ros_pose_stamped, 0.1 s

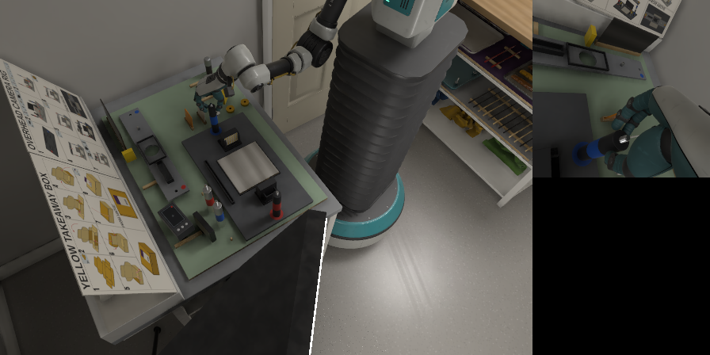R 507 -335 948, -1 0 -100, 62 -79 -1, 26, tips 15 26 125, 24 67 125, 6 67 125, -10 42 56, -22 42 51. Base. Camera 1028 409 1948, -38 -36 -85, -68 73 -1
pose: {position: {x: 0.5073, y: -0.3350, z: 0.9476}, orientation: {x: -0.945, y: -0.326, z: 0.002, w: 0.003}}
gripper: {position: 0.0259}
thumb: {thumb_x: 0.0150, thumb_y: 0.0263, thumb_z: 0.1248}
index: {index_x: 0.0236, index_y: 0.0673, index_z: 0.1252}
middle: {middle_x: 0.0056, middle_y: 0.0671, middle_z: 0.1246}
ring: {ring_x: -0.0098, ring_y: 0.0419, ring_z: 0.0560}
little: {little_x: -0.0218, little_y: 0.0421, little_z: 0.0506}
base: {forward: 0.0000, left: 0.0000, turn_left: 0.000}

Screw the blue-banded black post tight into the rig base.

pose: {position: {x: 0.5073, y: -0.3350, z: 0.9479}, orientation: {x: -0.826, y: -0.563, z: -0.001, w: 0.000}}
gripper: {position: 0.0263}
thumb: {thumb_x: 0.0150, thumb_y: 0.0253, thumb_z: 0.1238}
index: {index_x: 0.0236, index_y: 0.0676, index_z: 0.1252}
middle: {middle_x: 0.0056, middle_y: 0.0676, middle_z: 0.1245}
ring: {ring_x: -0.0098, ring_y: 0.0409, ring_z: 0.0580}
little: {little_x: -0.0218, little_y: 0.0411, little_z: 0.0516}
